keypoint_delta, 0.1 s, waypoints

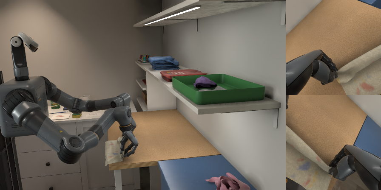R -120 595 1275, -49 87 -6, 86 49 12, 0, tips 16 35 123, 24 49 124, 6 52 124, -13 48 121. L -134 592 1530, -48 87 -6, -86 -49 -12, 0, tips 17 -39 123, 24 -53 124, 6 -49 125, -13 -48 120. Base. Camera 1463, -1 22 98, 100 4 0

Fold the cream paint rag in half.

R495488499498499501498500501t505531487i498481491m500491496r500500500 L493486500500499499500499499t504472487i499516493m500511494r500500500 B500500500
